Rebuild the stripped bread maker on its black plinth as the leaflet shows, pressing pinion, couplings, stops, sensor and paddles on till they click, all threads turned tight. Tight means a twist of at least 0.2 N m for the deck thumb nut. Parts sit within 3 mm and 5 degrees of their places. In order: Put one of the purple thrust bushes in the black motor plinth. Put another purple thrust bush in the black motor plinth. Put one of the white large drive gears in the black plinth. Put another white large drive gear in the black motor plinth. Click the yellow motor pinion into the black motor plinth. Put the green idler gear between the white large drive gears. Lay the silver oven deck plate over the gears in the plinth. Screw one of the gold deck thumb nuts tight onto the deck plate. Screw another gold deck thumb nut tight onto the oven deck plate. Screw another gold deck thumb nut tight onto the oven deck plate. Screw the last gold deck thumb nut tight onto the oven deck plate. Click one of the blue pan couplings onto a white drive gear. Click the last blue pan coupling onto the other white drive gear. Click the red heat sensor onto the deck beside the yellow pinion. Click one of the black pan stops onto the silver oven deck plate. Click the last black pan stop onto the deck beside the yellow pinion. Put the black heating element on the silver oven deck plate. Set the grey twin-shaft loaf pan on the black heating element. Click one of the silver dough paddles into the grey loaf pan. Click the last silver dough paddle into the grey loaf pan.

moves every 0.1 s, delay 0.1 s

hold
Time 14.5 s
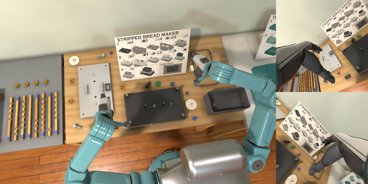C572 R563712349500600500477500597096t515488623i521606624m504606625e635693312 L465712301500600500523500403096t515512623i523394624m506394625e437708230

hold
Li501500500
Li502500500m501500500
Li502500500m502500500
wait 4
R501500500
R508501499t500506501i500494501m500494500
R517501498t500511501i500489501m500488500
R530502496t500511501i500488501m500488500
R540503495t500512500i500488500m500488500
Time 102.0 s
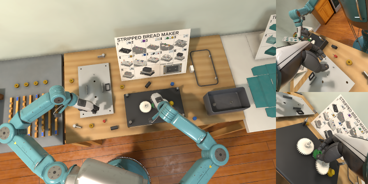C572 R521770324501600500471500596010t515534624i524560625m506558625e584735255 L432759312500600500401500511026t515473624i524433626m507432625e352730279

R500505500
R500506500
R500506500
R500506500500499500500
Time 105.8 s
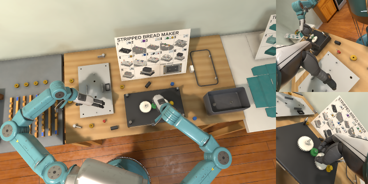C572 R527765318501600501470500595026t515526625i524567626m507567626e589733249 L431763324500600499400500503096t515522617i521386620m504386621e355732283

R537493464499500501500 L495515545501492500500t500497502
R538495463e527491451 L495515546501492500500t500503499i500502501m500502501
R539496463 L495514544501492500500t500505497i500500501m500500501
R538495463 L496512541501492501500t500499500
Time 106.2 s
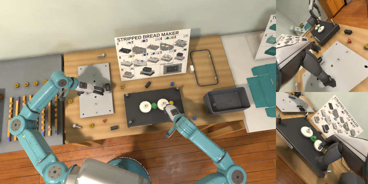C572 R542763302500600501470499595026t515526625i524567626m507567626e600730229 L429769343501600499400501492096t515522618i521388621m504387622e362735290

R538495462 L497512532501494501500t500495501i500502500m500501500e514501511
R539496462 L498513519501496500500t500499501i500500499m500500499
R537495464 L499510508t500501500i500501500m500501500
R535495466 Lt500497501i500503501m500502500
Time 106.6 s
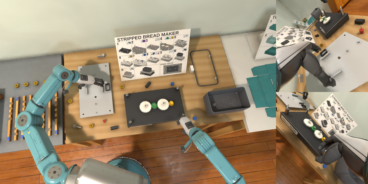C572 R558761286500600500470500595026t515526625i524567626m507567626e604725203 L428774352500600500401500486096t515521619i521389620m504388622e366736293

R529496471 L500501501t500499500i500499500m500499500
R522498479 Lt500499501m500499500
R513499488 Lt500501500
hold
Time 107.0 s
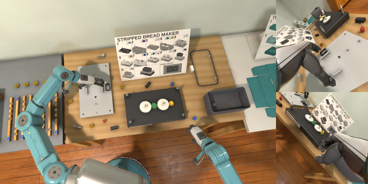C572 R567759277500600500470500595026t515526625i524567626m507567626e603721188 L428775352500600500401500486096t515519619i521388621m504387622e366736293

hold
hold
L500507501
L500516502
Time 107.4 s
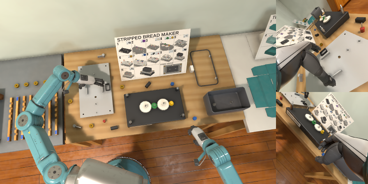C572 R568759277500600500470500595026t515526625i524567626m507567626e603721188 L428776353500600500401500486096t515519619i521388621m504387622e366737293

L501523502500501501500
L500524502
L500519501
L500512500
